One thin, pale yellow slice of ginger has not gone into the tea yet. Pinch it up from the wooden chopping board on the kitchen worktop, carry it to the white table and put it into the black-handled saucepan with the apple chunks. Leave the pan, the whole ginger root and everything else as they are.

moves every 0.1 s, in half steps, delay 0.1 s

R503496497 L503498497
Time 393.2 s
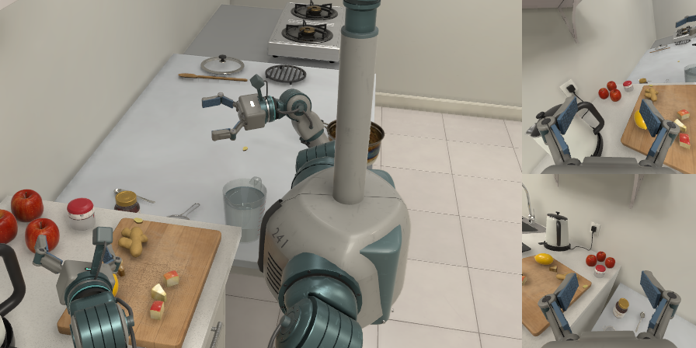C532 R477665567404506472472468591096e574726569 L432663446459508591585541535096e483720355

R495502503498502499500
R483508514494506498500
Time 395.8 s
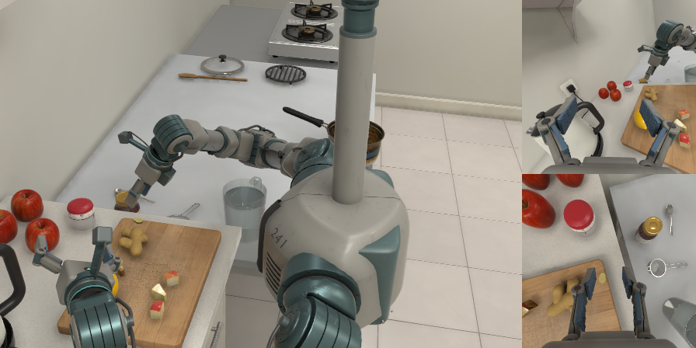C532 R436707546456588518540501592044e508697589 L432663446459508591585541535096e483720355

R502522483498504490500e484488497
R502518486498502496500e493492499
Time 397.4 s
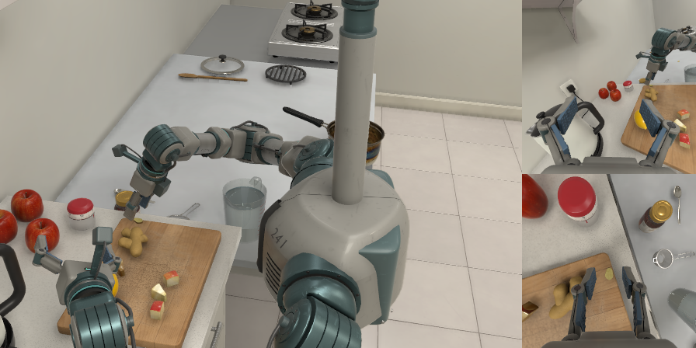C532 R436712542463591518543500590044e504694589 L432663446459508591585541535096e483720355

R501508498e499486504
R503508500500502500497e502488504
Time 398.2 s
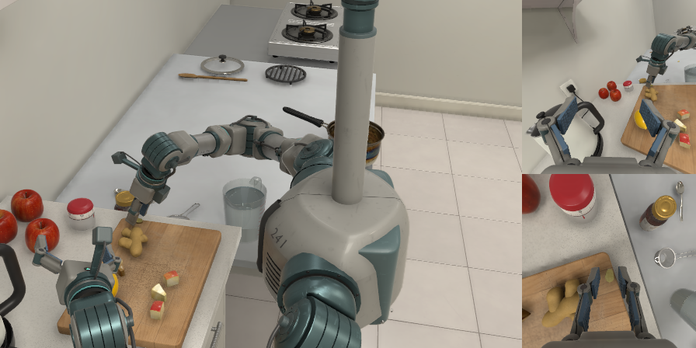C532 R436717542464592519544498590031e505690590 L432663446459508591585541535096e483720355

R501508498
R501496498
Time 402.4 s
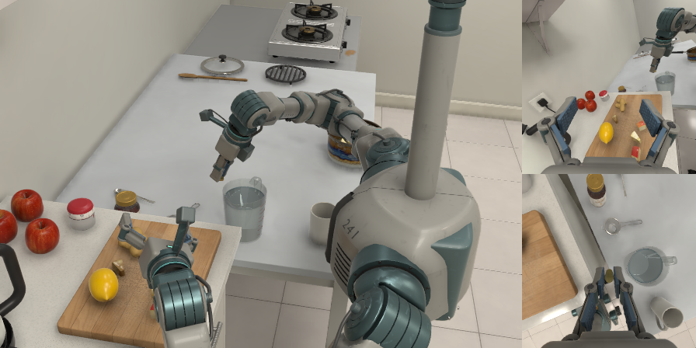C532 R489699565466591523553498585015e562676604 L467663463469508595588541525096e508720367

B437483472
B441484474
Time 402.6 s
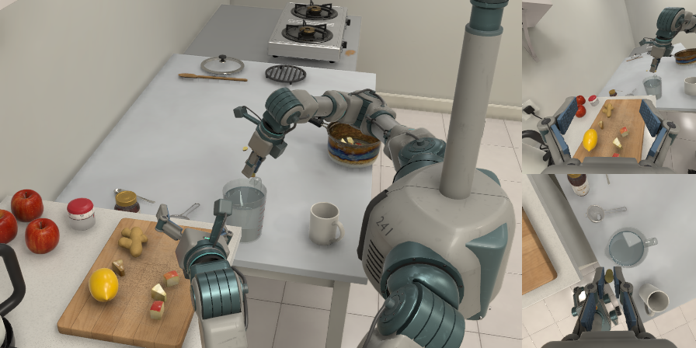C532 R508699570467591524556498583015e582676606 L482663469473508596589541522096e518720371

B447485477
B454487480
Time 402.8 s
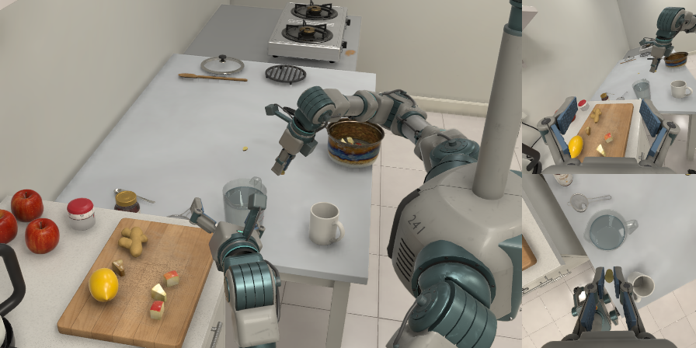C532 R526699573468591525560499580015e601676606 L496663474477508597589541518096e528720374

B462490483
B473493488
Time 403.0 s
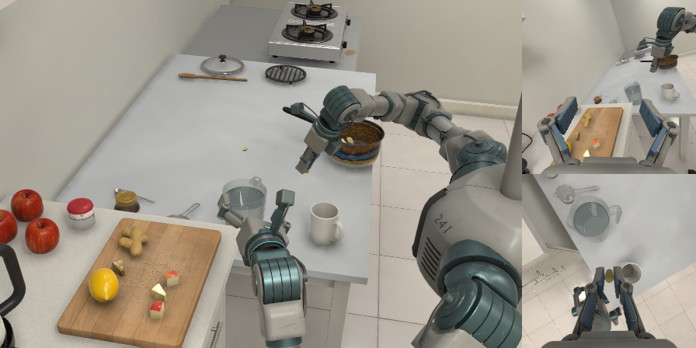C532 R540699576469591526562499578015e616676606 L507663477480508598590541515096e536720377

B484495492
B494496496
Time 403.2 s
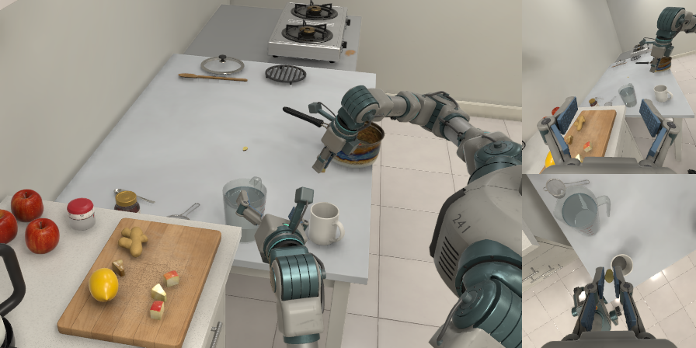C532 R549699577469591527564499577015e625676606 L514663479482508598590541514096e541720378

B499489497
B499474493
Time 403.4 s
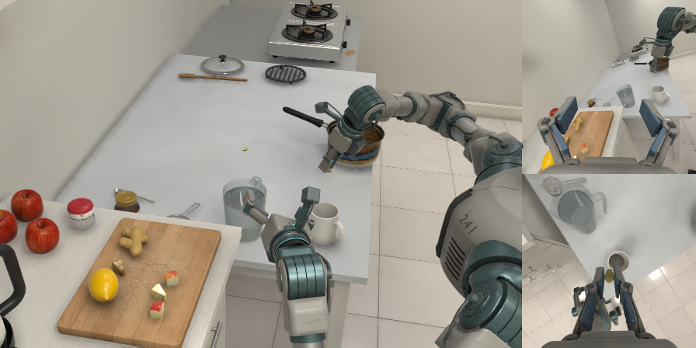C532 R552699577470591527564498577015e628676606 L516663479482508598590541513096e542720378

B498459489
B498450486
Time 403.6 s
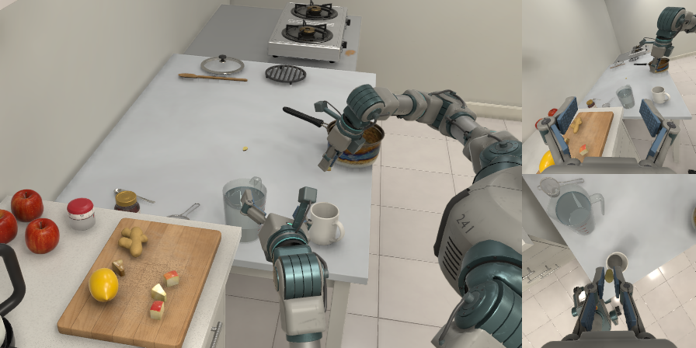C532 R552698579471591529565497576015e632676610 L515664482483507598591540513096e543720384

B498448486
B497455487
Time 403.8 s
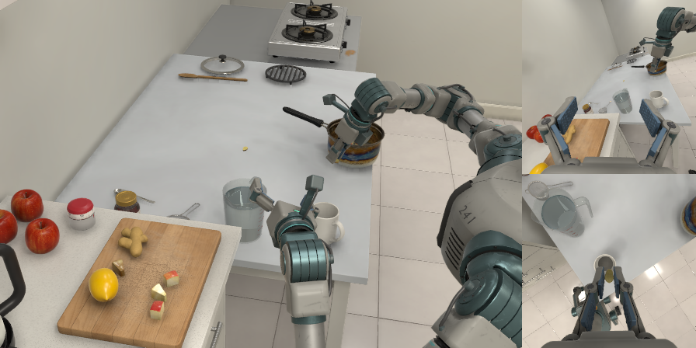C532 R560698591471591529566497575015e640676620 L521663494485507599591540510096e545720396

B498470491
B499488495
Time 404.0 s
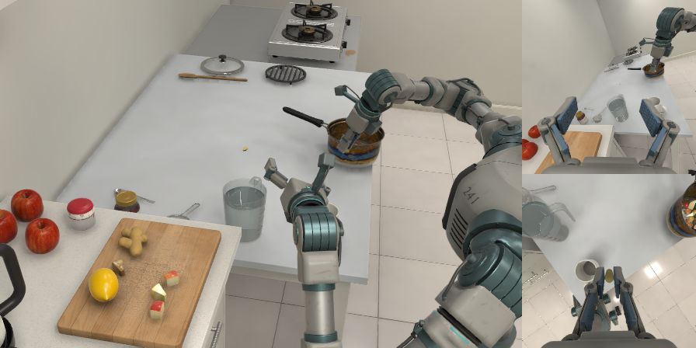C532 R568700606471592528568499573015e648675630 L527663511487509599591541508096e547720408

hold
hold
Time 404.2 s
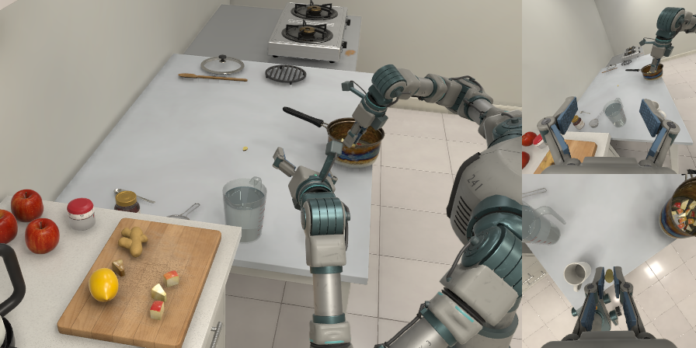C532 R572700612471592528569500573015e649676633 L530663517488509599591541507096e550720411

hold
hold
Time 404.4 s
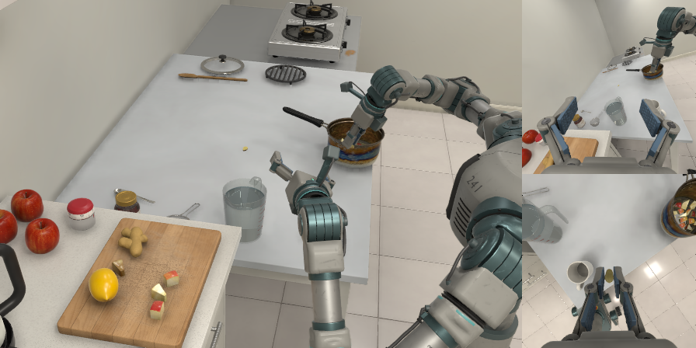C532 R569699607471591529568498573015e646676632 L528663512488508599591541508096e550720408

hold
hold
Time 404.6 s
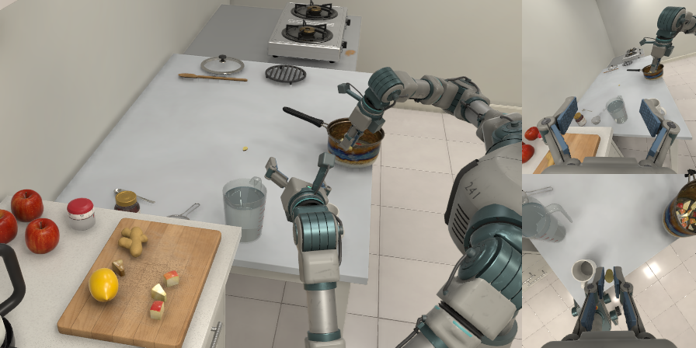C532 R568698604472591530568497573015e647676631 L526663509488507599591540508096e549720408

hold
hold
